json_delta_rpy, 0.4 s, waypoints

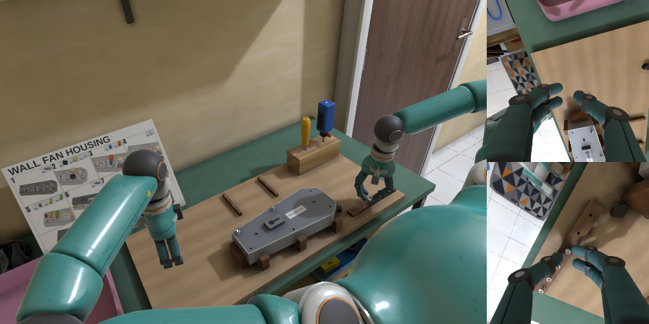R 363 -259 52, 2 2 -100, 82 57 3, 13, tips 0 -16 146, 12 15 147, -12 14 146. L 415 337 174, 0 0 -100, 95 -30 0, 16, tips 0 17 146, 12 -16 147, -12 -15 146. Base. Camera -51 397 736, 70 -38 -60, -53 -85 -7

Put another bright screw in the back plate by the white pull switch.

{"right": {"position": {"x": 0.1, "y": -0.1, "z": -6.7}, "rotation": {"roll": 0.0, "pitch": -0.1, "yaw": 0.0}, "grip": 0.10, "thumb": {"thumb_x": 0.0, "thumb_y": 2.6, "thumb_z": -0.2}, "index": {"index_x": 0.0, "index_y": -2.9, "index_z": 0.0}, "middle": {"middle_x": 0.0, "middle_y": -2.0, "middle_z": 0.5}}, "left": {"position": {"x": 0.0, "y": 0.0, "z": 0.1}, "grip": 0.13, "thumb": {"thumb_x": 0.0, "thumb_y": 0.2, "thumb_z": 0.3}, "index": {"index_x": 0.0, "index_y": 0.0, "index_z": 0.1}, "middle": {"middle_x": 0.0, "middle_y": -0.8, "middle_z": 0.1}}, "base": {"forward": -0.2, "left": -0.1, "turn_left": 0.0}}
